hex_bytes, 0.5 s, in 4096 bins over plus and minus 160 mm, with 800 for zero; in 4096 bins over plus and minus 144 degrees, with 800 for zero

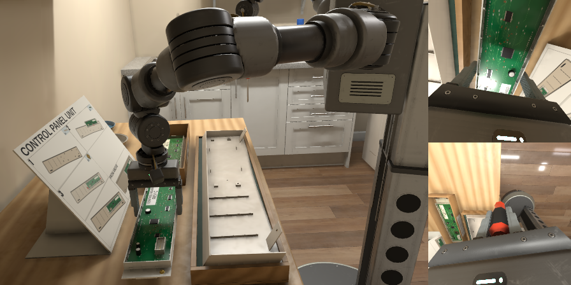R 126 236 1353, 1 100 0, 96 -1 29, 28. L -147 449 674, 0 100 0, -100 0 -3, 89. Base. Camera 516, -1 38 92, 100 3 0

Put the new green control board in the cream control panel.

800800800800800800FFF49862F5D280080080046F800800800
